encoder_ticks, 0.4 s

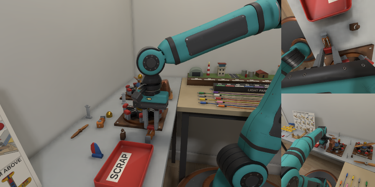R joints -69 -23 133 0 70 109, 182 322 39, 0 0 -100, 64 77 0, 25. Camera -307 548 341, 88 -34 -32, -37 -93 -3
1259,1790,3556,2049,2848,3286,25

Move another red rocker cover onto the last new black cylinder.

1282,1773,3513,2050,2907,3318,1
